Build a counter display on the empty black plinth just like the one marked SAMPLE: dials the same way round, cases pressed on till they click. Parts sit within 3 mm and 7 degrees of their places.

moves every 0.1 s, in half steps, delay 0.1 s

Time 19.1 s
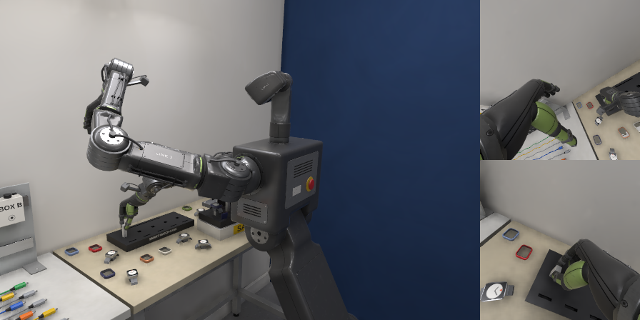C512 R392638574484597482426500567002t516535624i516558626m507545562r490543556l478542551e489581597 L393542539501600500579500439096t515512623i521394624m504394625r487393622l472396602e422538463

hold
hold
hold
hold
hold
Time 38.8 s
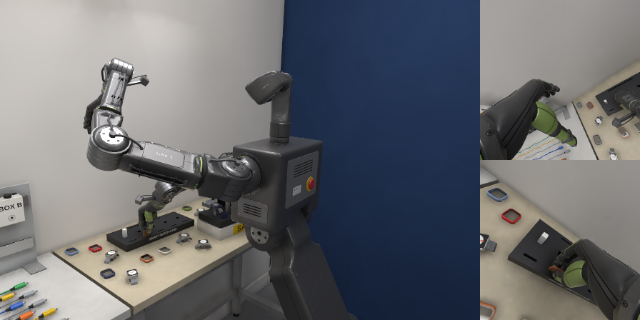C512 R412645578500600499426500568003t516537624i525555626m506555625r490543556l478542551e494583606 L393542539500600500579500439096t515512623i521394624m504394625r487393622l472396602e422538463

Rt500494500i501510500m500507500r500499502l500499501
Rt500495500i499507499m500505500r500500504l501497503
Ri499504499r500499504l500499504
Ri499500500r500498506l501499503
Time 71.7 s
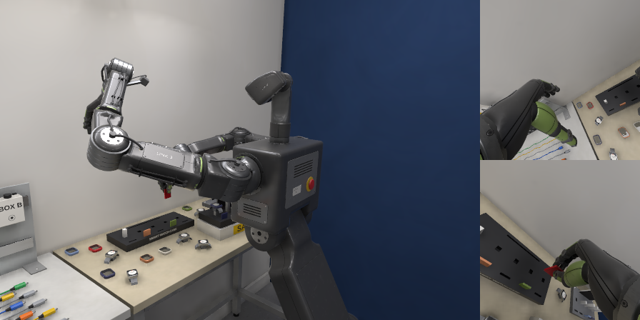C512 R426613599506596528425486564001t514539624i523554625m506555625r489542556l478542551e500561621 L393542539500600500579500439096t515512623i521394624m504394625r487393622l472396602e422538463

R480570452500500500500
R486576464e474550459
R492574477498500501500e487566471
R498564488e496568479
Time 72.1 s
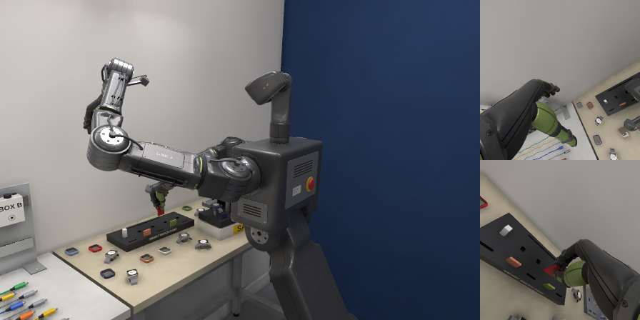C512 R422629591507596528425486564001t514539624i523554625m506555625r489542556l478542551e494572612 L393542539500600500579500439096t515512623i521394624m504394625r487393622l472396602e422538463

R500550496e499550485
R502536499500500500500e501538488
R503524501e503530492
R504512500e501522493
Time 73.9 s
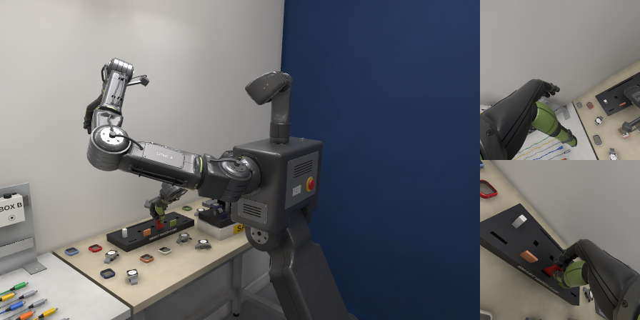C512 R422639590507596528425487564001t514539624i523554625m506555625r489542556l478542551e496582610 L393542539500600500579500439096t515512623i521394624m504394625r487393622l472396602e422538463

hold
R505504502497500504500
R507508501497500506500
R505508502
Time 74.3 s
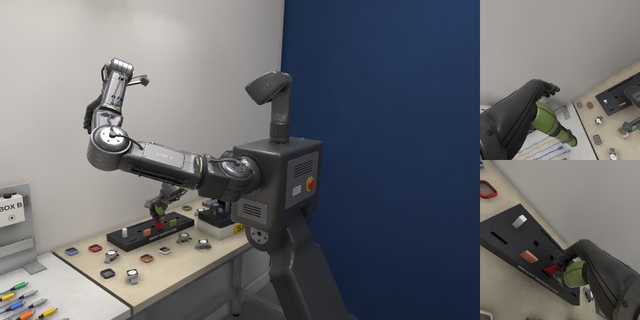C512 R423640590506596527425486565001t514538624i523554625m506554625r490543556l478542551e496583612 L393542539500600500579500439096t515512623i521394624m504394625r487393622l472396602e422538463

R503504501
R503504501
R502504499
R503504501
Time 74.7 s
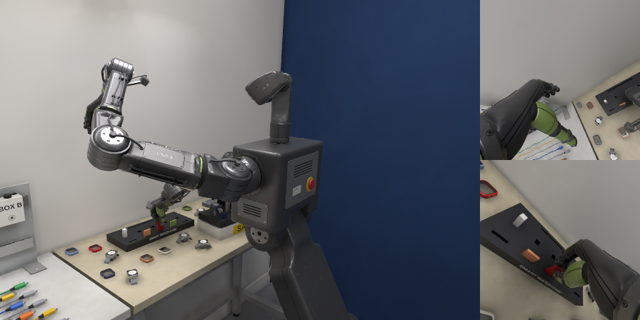C512 R423641590505596527425486565001t514538624i523554625m506554625r490543556l478542551e497583611 L393542539500600500579500439096t515512623i521394624m504394625r487393622l472396602e422538463

R504504500
R504502500
hold
R503498501
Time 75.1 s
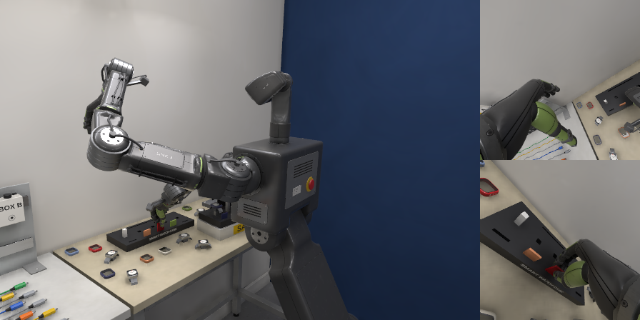C512 R423643590505596527425486565001t514538624i523554625m506554625r490543556l478542551e497584611 L393542539500600500579500439096t515512623i521394624m504394625r487393622l472396602e422538463

hold
hold
R503506501
R503514501
R504514498
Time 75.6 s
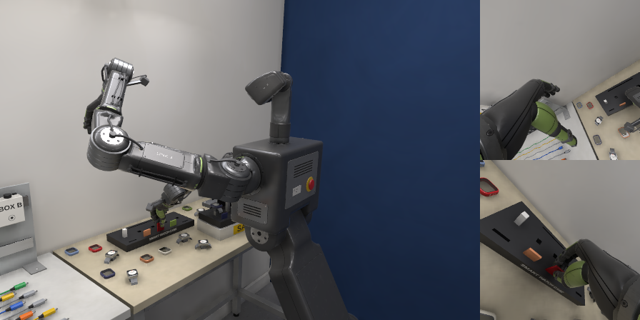C512 R423644590505596527425486565001t514538624i523554625m506554625r490543556l478542551e497585611 L393542539500600500579500439096t515512623i521394624m504394625r487393622l472396602e422538463

R504510498
R503504501
R503500501
hold
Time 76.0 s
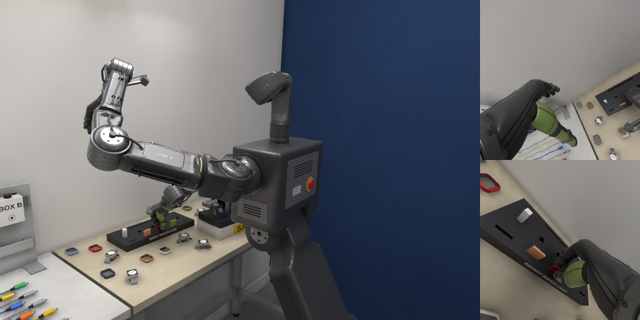C512 R423646590505596527425486565001t514539624i523554625m506554625r490543556l478542551e497585611 L394542539500600500579500439096t515512623i521394624m504394625r487393622l472396602e422538463

Rt502510497m500496498
Rt501508498i500497499m500497499
Rt500503500i500499500m500499500
Rt500499500i500501500m500501500
Rt500497500i500503500m500503500
Rt500495500i500505500m500505500
Rt501494500i500507500m500506500r500498503l500499501
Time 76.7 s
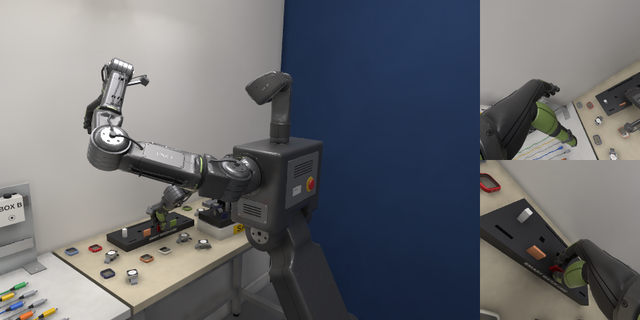C512 R423646590505596527425486565007t514535624i524557625m506558625r490543556l478542551e497585610 L393542539500600500579500439096t515512623i521394624m504394625r487393622l472396602e422538463

Rt501496500i500505500m500504500r500497504l501497503
Rr500498507l501498505
Rl501499503
Rr500500504l500500502
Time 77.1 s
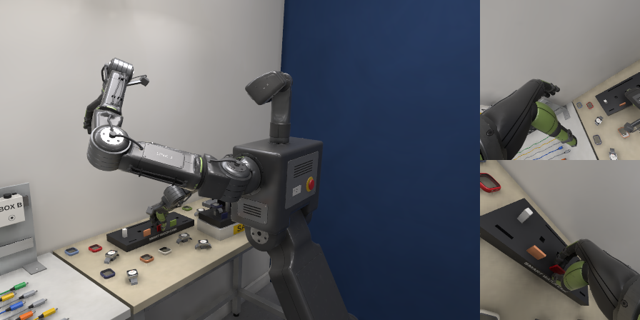C512 R423646590505596527425486564015t515532624i524562625m506562625r490540563l479539556e497585610 L393542539500600500579500439096t515512623i521394624m504394625r487393622l472396602e422538463

Rl500500502
Rr500500502
Rr500500502l501500502
Rl501500502
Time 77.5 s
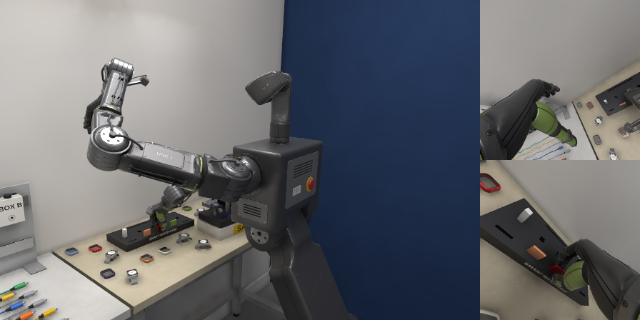C512 R423646590505596527425486565015t515532624i524562625m506562625r490540565l478539558e497585611 L393542539500600500579500439096t515512623i521394624m504394625r487393622l472396602e422538463

hold
hold
R503488501
R503478501
R502472499
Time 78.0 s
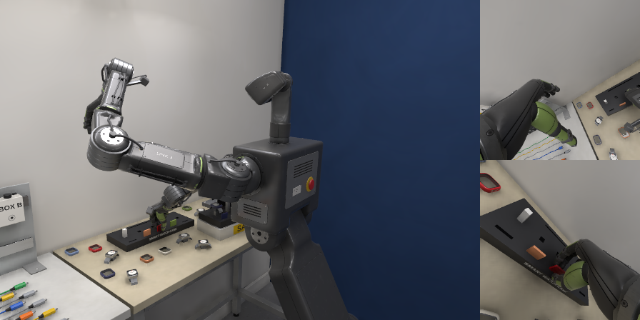C512 R423645590505596527425486565015t515532624i524562625m506562625r490540566l479539559e497584611 L393542539500600500579500439096t515512623i521394624m504394625r487393622l472396602e422538463

R504472498
R504480498
hold
R503498501
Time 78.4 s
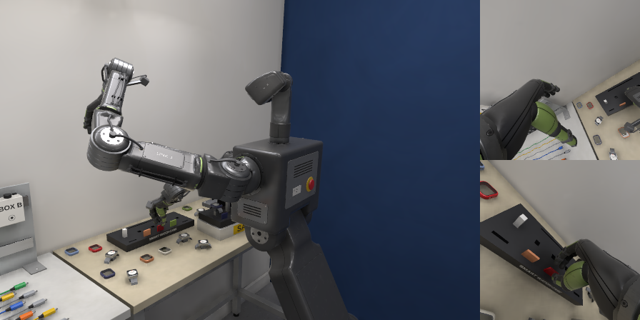C512 R423640590505596527425486565015t515532624i524562625m506562625r490540566l479539559e496582612 L393542539500600500579500439096t515512623i521394624m504394625r487393622l472396602e422538463

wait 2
Rt500495501i500506502m499497498
Rt500482503i498521503m499486486
Rt500468501i496534501m499480467
Rt500464497i493534496m500489460
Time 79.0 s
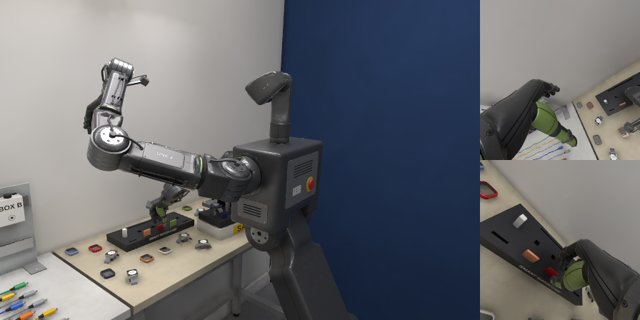C512 R423640590505596527425486565036t515514627i522584629m505547608r490540566l479539559e496582612 L393542539500600500579500439096t515512623i521394624m504394625r487393622l472396602e422538463

Rt500473496i494522495m501498468
Rm501501483
Ri498506498m500499493
Rm500499497
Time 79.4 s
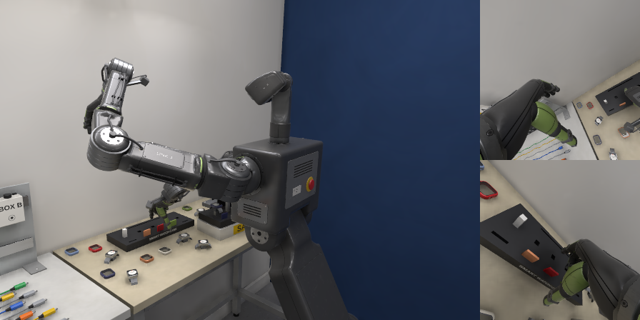C512 R423640590505596527425486565071t515488623i516604624m506544575r490540566l479539559e496582612 L393542539500600500579500439096t515512623i521394624m504394625r487393622l472396602e422538463

hold
Rt501505502i500498501
R504486503t501517502i500489502
R505470504t500513501i500489501e497472506
R508458507501500502500t500511500i500487500e498458513
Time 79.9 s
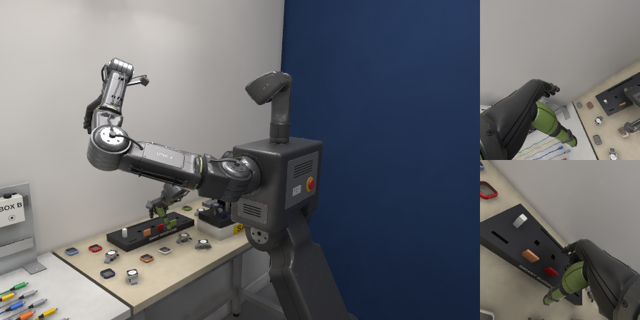C512 R423639590505596527425486565059t515496625i515598626m506543574r490540566l479539559e496580612 L393542539500600500579500439096t515512623i521394624m504394625r487393622l472396602e422538463

R511454512499500503500i500489500e506468520
R520448526499500503500i500488500
R527442540499498503500t500502498i500488500
R537446553499498503500t500509500i500488500
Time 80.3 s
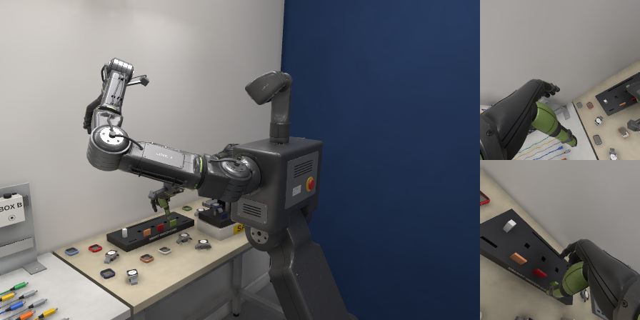C512 R425629594503596527425484564044t515504625i515582625m506543574r490540566l479539559e500573619 L393542539500600500579500439096t515512623i521394624m504394625r487393622l472396602e422538463

R541452562498500505500t500511500i500488500
R549460572498500505500t500511500i500490500
R552468579500498504500t500509500i500495500
R556474586500498504500t500510500i500497500
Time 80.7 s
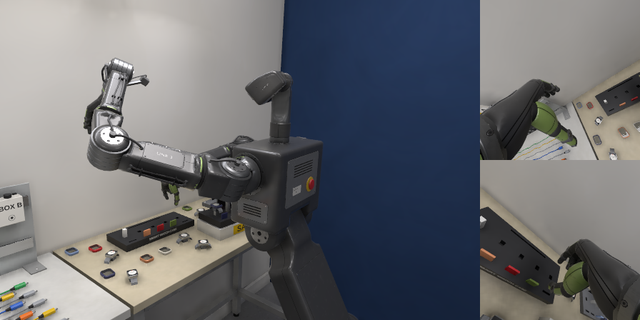C512 R434619608499597526425482564025t515516625i516569626m506543574r490540566l479539559e513567633 L393542539500600500579500439096t515512623i521394624m504394625r487393622l472396602e422538463

R559480587498498505500t500503500
R560484590497498506500t500503499i500493499m500500499r500500499l500500499
R559486591497498508500t500505500i500499500m500501500r501500500l500500501
R559490591499498507500t500505499i500497499m500501500r500500499l500501500
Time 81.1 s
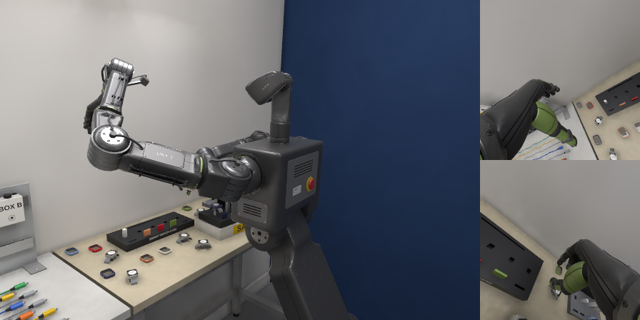C512 R446616627494597524425480563016t515523624i516564625m506543574r490540566l479539559e533565645 L393542539500600500579500439096t515512623i521394624m504394625r487393622l472396602e422538463

R560494590498498505500t500501500i500503500m500500501r500500501l500500501
R561498592499498507500t499501500i499502500r499500500
R560498593499500507500
R560498590497500508500t500501500e595510505
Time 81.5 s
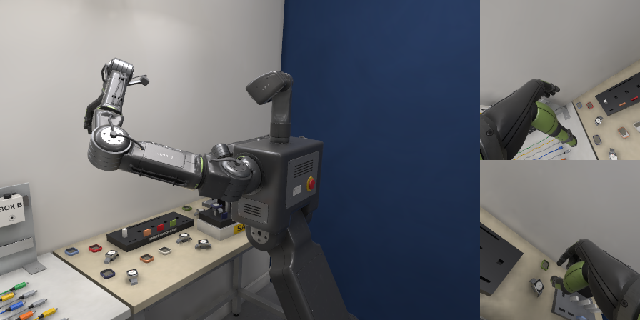C512 R458615647489597524425476562014t515526624i515566625m506544574r490540566l478539560e556565650 L394542539500600500579500439096t515512623i521394624m504394625r487393622l472396602e422538463

R559498591497498508500e597512499
R559498591499498507500r501500500
R559498591499498507500
R559502591499498507500
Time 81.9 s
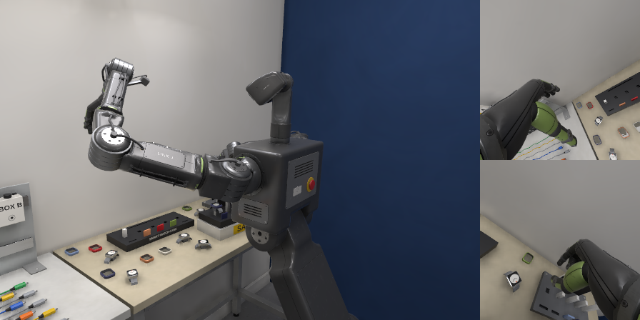C512 R470615667484596522426474561013t515527624i515566625m506544574r490540566l478539560e575566649 L394542539500600500579500439096t515512623i521394624m504394625r487393622l472396602e422538463

R559506591498498505500
R556510586498500505500
R552514579498500505500
R548524570500500504500
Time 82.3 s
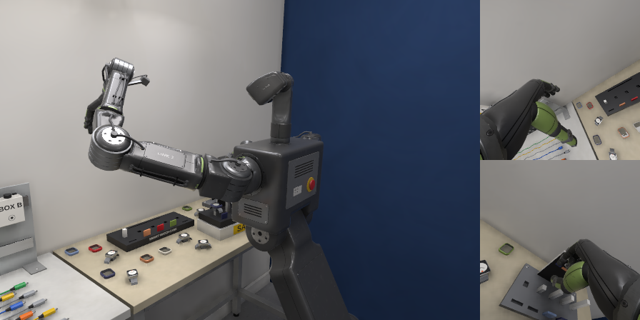C512 R482617686480596520426471561013t515527624i515566625m506544574r490540566l478539560e585566646 L394542539500600500579500439096t515512623i521394624m504394625r487393622l472396602e422538463

R542532564500500504500
R531536547500498504500
R520536530
R512534514
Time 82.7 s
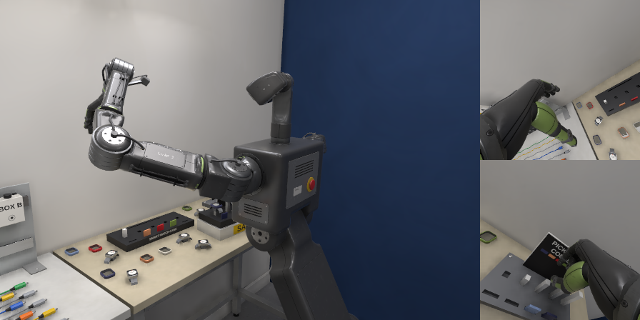C512 R490624698477595520426470560013t515527624i515566625m506544574r490540566l478539560e587567646 L394542540500600500579500439096t515512623i521394624m504394625r487393622l472396602e422538463

R505530506
R503524501501500502500
R502518499
R501508497
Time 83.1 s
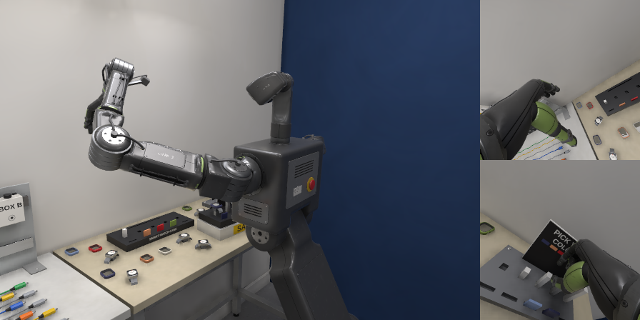C512 R491631700476595520426469560013t515527624i515566625m506544574r490540566l478539560e587569646 L394542540500600500579500439096t515512623i521394624m504394625r487393622l472396602e422538463

hold
R501498497
hold
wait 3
R497496495
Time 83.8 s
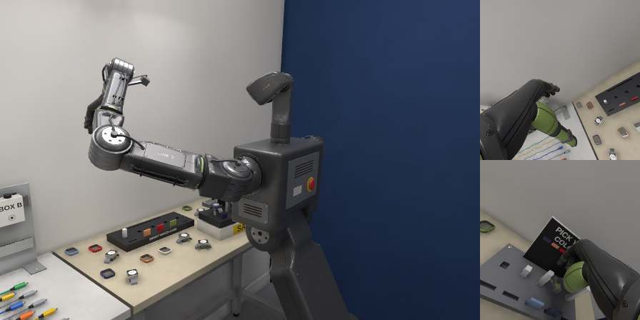C512 R491632700476595520426469560013t515527624i515566625m506544574r490540566l478539560e586570646 L394542540500600500579500439096t515512623i521394624m504394625r487393622l472396602e422538463

hold
hold
hold
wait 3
R504506498499496498500
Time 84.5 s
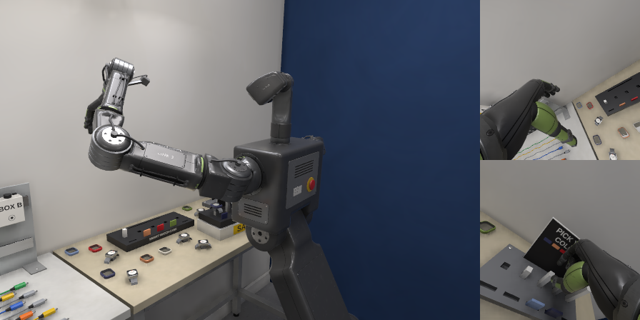C512 R491632700476595520426469560013t515527624i515566625m506544574r490540566l478539560e586570646 L394542540500600500579500439096t515512623i521394624m504394625r487393622l472396602e422538463

R504514498499492498500
R502520499500492500500
R502524499
R501520497500500500500
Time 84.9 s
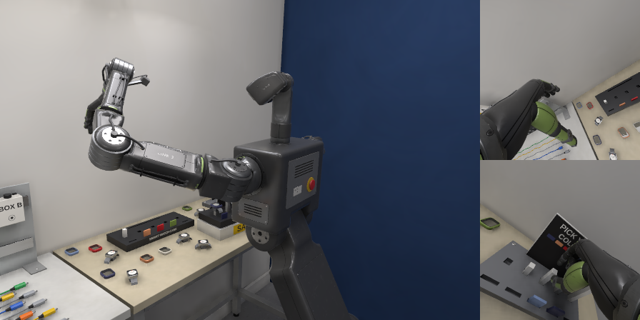C512 R491637700476595518423470557013t515527624i515566625m506544574r490540566l478539560e585570646 L394542540500600500579500439096t515512623i521394624m504394625r487393622l472396602e422538463

R501514497
R501510497
R501510497
hold
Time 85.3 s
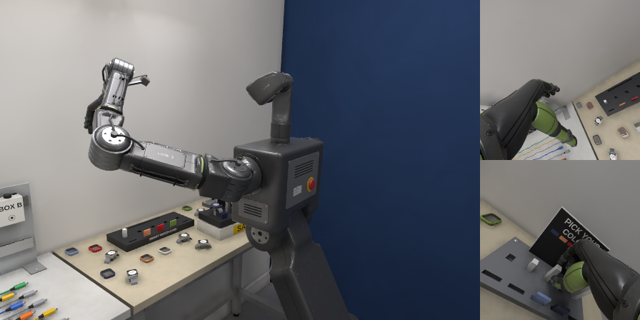C512 R491640700476595518424470557013t515527624i515566625m506544574r490540566l478539560e584572646 L394542540500600500579500439096t515512623i521394624m504394625r487393622l472396602e422538463

hold
hold
Rt500504500i500496500
R501498497
Rt500504500i500496500
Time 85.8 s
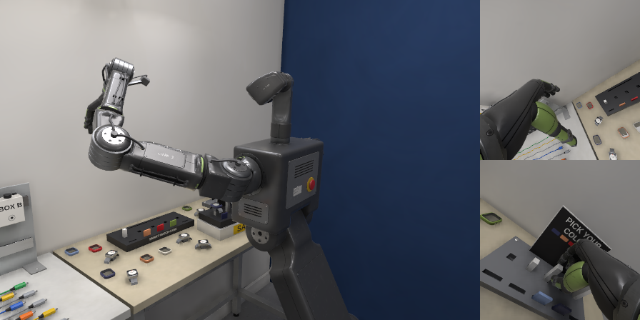C512 R491640700476595518424470557009t515529624i515564625m506543574r490540566l478539560e584572646 L394542540500600500579500439096t515512623i521394624m504394625r487393622l472396602e422538463

Rt500504500i501495500
hold
Rt500504500i501495500
Rt500501499i500498499
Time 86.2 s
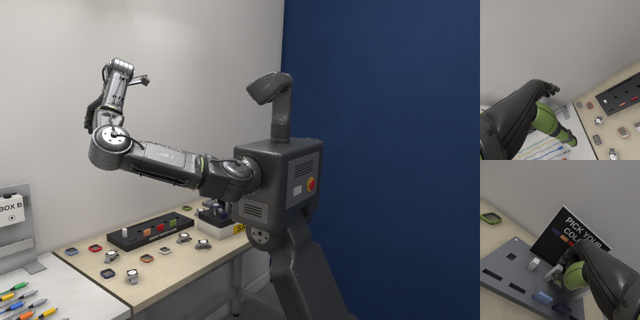C512 R491640700476595518424470557004t515532624i516560626m506543574r490540566l478539560e584572646 L394542540500600500579500439096t515512623i521394624m504394625r487393622l472396602e422538463

Rt501507498i501492497m500500498r500500498l500500498
Rt501513496i502487495m500500497r500500497l501500497
Rt501515495i502487495m500500497
Rt501515495m500500497r500500497l501501497
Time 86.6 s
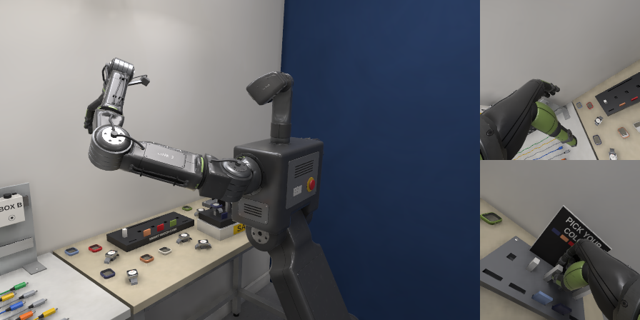C512 R491640699476595518424470557002t515533624i516558625m506544572r491540564l479539557e584572646 L394542540500600500579500439096t515512623i521394624m504394625r487393622l472396602e422538463

Ri502487495m500500497r500500497
Rm500500497l500500498
Rm500500497r500500497l500500498
hold
R502492499m500500497r499500497l500501498e495490503
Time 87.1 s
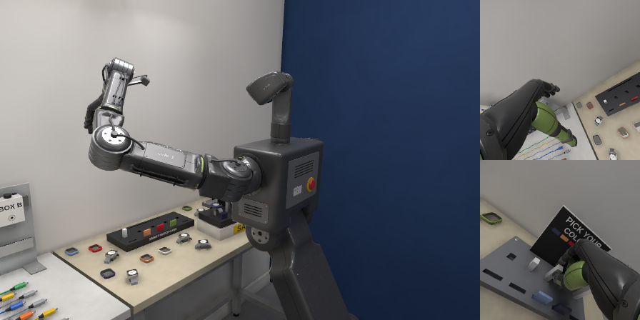C512 R491640699476595518424470557002t515534624i516558625m506544568r491540560l479540554e584572646 L394542540500600500579500439096t515512623i521394624m504394625r487393622l472396602e422538463

R501480497
R499464498m500500497r500501498l500501498
R499452494
R494442489
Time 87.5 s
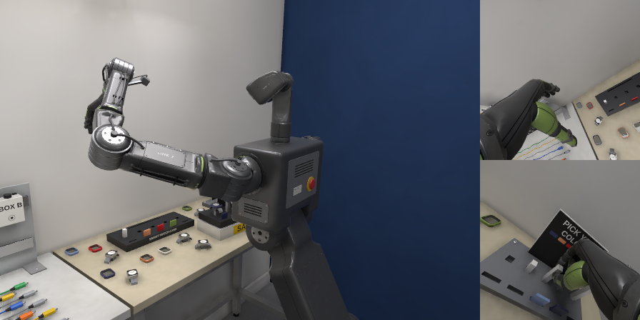C512 R491635700476595518424470557002t515534624i516558625m506544565r490541557l478541552e585568646 L394542540500600500579500439096t515512623i521394624m504394625r487393622l472396602e422538463

R487440480t502514495m500501498r499501499l500501499
R478444466499500498500
R468450456
R456456442r500502499
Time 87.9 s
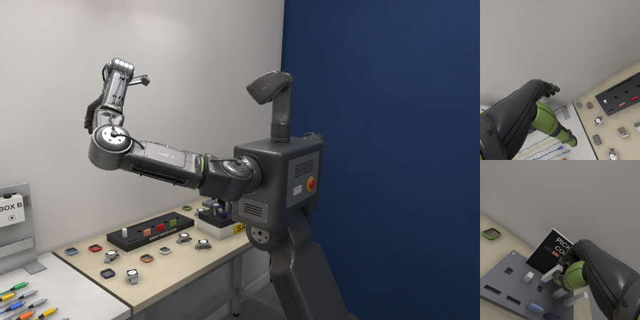C512 R487624695476595518424470557003t515534624i516558625m506545563r490542556l478542551e586566646 L394542539500600500579500439096t515512623i521394624m504394625r487393622l472396602e422538463

R446462427499502498500
R439468417
R434476412
R432484409499502498500e439500513
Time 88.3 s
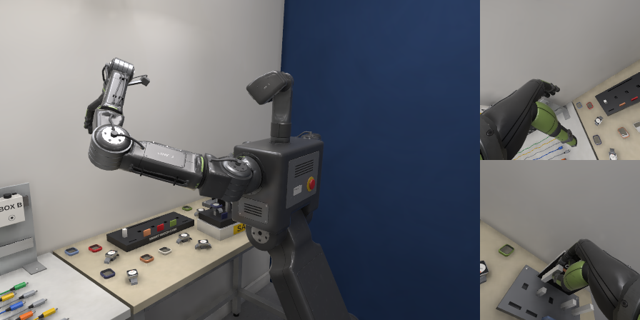C512 R475616679477596518424471558003t515534624i516558625m506545563r490543555l478542551e579566648 L394542539500600500579500439096t515512623i521394624m504394625r487393622l472396602e422538463

R430490408e428498513
R430492408
R432496409499502498500
R432496409
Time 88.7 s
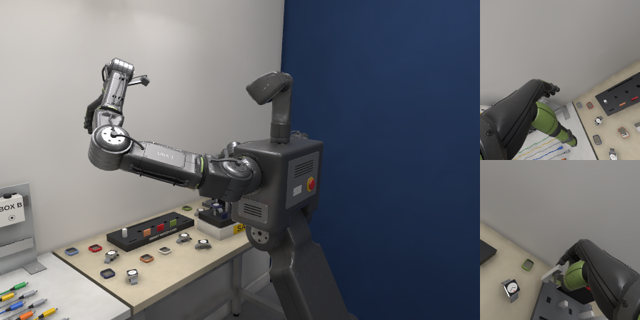C512 R460615660478596518424472559003t515534624i516558625m506545563r490543555l478542551e562567650 L394542539500600500579500439096t515512623i521394624m504394625r487393622l472396602e422538463

R432498409499502498500
R432498409
R432498409497502499500
R432498409
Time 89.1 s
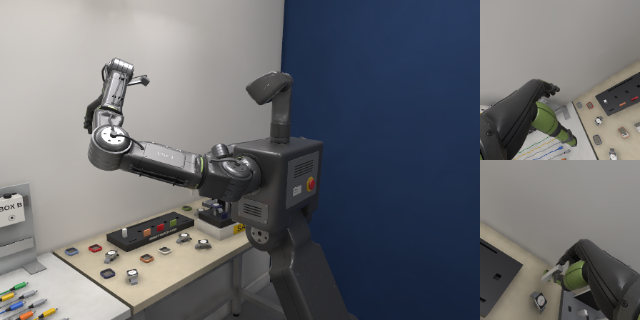C512 R445615641480596517425473561003t515534624i516558625m506545563r490543555l478542551e542569647 L394542539500600500579500439096t515512623i521394624m504394625r487393622l472396602e422538463

R432498409499502498500
R433498411
R433496411
R433498411500502500500
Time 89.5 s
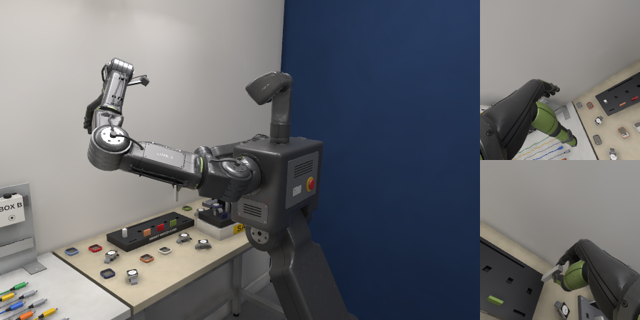C512 R430615621481597517426475562003t515534624i516558625m506545563r490543555l478542551e520570638 L393542539500600500579500439096t515512623i521394624m504394625r487393622l472396602e422538463

R433502411497502499500
R435508410
R436512412500502500500
R441520420500502500500
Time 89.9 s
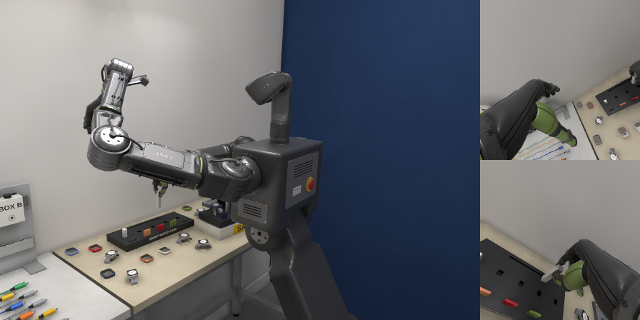C512 R415616602482597516426476563003t515534624i516558625m506545563r490543555l478542551e502571623 L393542539500600500579500439096t515512623i521394624m504394625r487393622l472396602e422538463

R450526434
R463532450t503515496i502488496
R477534465
R487534480
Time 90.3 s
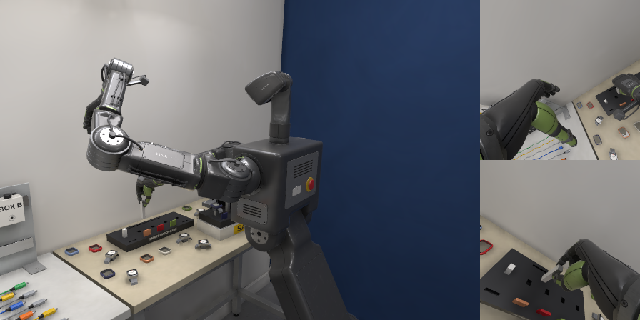C512 R404623588483597516426476564003t516534624i516558625m506545563r490543555l478542551e493574610 L393542539500600500579500439096t515512623i521394624m504394625r487393622l472396602e422538463

R494534489
R500530496
R501522497
R502514499
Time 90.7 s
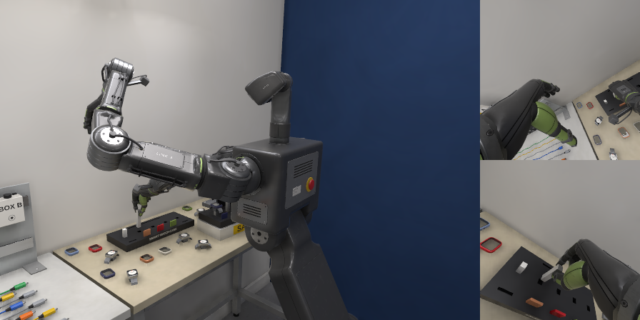C512 R402630586482597516427476564002t516534624i516559625m506545563r490543555l478542551e492578607 L394542539500600500579500439096t515512623i521394624m504394625r487393622l472396602e422538463

hold
R504498503500502500500
hold
hold
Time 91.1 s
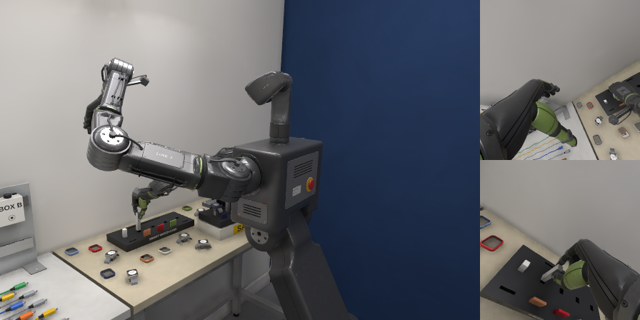C512 R402632586482597516427476564002t516534624i516559625m506545563r490543555l478542551e492578606 L393542539500600500579500439096t515512623i521394624m504394625r487393622l472396602e422538463

hold
hold
R505496502
hold
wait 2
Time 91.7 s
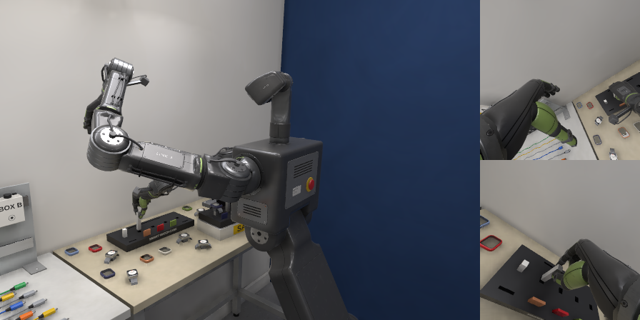C512 R403631587482597516427476564002t516534624i516559625m506545563r490543555l478542551e492578607 L393542539500600500579500439096t515512623i521394624m504394625r487393622l472396602e422538463

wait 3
R503502501498496496500
R504508503497494495500
R504508503498496496500
R504506500
